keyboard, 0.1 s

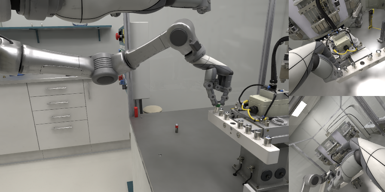R 15 -57 302, 28 12 95, 96 -12 -26, 104, tips 9 -10 133, 25 112 135, 7 113 135, -11 113 131. L 223 188 583, 4 99 -15, -98 1 -19, 2, tips 16 -37 134, 17 -60 136, 7 -49 68, -11 -46 60. Camera 439, -1 27 96, 100 3 0

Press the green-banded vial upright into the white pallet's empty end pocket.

L> w2 k2 x2
